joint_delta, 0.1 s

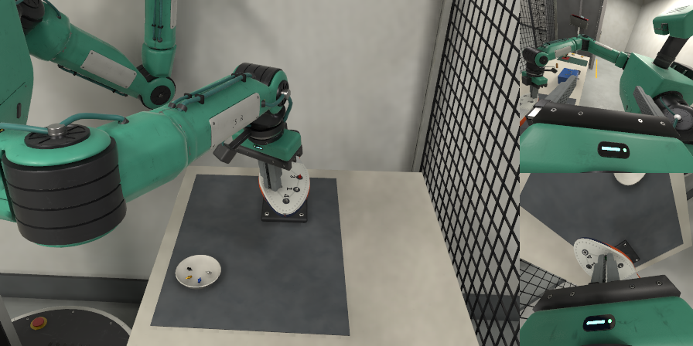R joints 95 22 -100 90 94 -69 6, 630 -6 172, 9 20 -98, -88 48 2, 4. L joints 36 32 24 130 -46 91 -3, 337 249 483, -10 -99 -7, -99 10 11, 110. Torso joints 639. Camera 670 -768 713, -7 82 -56, 100 7 -1

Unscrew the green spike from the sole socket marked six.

R490499508497492495234496 L494498502501499502496500 T503
